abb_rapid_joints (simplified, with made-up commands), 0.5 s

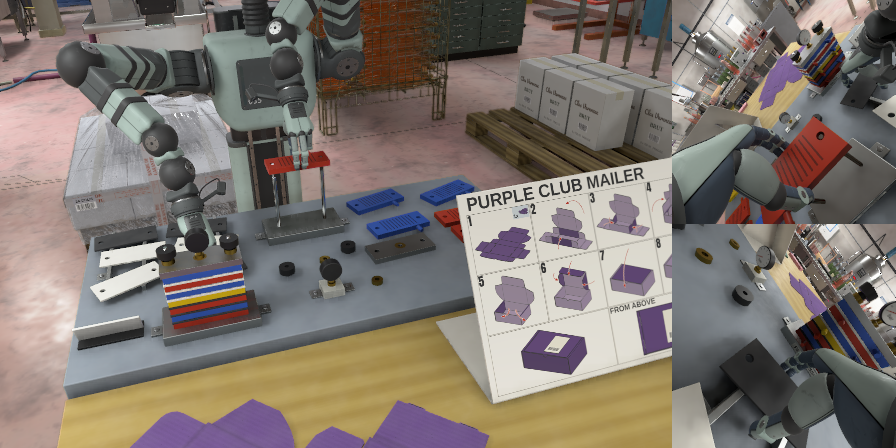R joints 119 41 36 109 28 19 -41, 536 -218 18, 0 0 -100, 98 18 0, 70, tips 12 -2 104, 20 81 105, 5 81 105, -8 33 56. L joints 156 -4 51 124 41 -5 30, 422 1 177, 0 -1 -100, -100 0 0, 52, tips 13 -6 105, 20 -71 105, 5 -71 105, -8 -36 47. Torso joints 668. Base. Camera 1526 -210 648, -84 22 -49, 28 96 -4
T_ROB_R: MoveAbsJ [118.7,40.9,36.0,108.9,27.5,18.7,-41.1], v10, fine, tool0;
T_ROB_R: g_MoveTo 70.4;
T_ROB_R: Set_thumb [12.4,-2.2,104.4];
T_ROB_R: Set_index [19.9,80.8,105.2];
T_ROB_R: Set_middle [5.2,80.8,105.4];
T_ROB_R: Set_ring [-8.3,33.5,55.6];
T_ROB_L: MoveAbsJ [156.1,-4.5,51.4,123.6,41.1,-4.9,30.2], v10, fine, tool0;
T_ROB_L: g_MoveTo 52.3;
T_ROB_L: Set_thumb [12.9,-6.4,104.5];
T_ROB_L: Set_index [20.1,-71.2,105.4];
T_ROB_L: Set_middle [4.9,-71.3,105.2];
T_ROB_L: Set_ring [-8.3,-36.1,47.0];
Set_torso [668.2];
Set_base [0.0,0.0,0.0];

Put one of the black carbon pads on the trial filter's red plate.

T_ROB_R: g_MoveTo 44.0;
T_ROB_R: Set_thumb [12.5,7.5,104.4];
T_ROB_R: Set_index [19.9,70.5,105.2];
T_ROB_R: Set_middle [5.2,71.1,105.4];
T_ROB_R: Set_ring [-8.3,33.4,54.9];
T_ROB_L: MoveAbsJ [149.8,-9.1,48.8,124.7,40.5,3.6,33.9], v100, fine, tool0;
T_ROB_L: g_MoveTo 37.7;
T_ROB_L: Set_thumb [12.8,-15.9,104.4];
T_ROB_L: Set_index [19.7,-66.1,105.5];
T_ROB_L: Set_middle [4.9,-66.3,105.2];
Set_base [-0.1,-0.1,0.0];
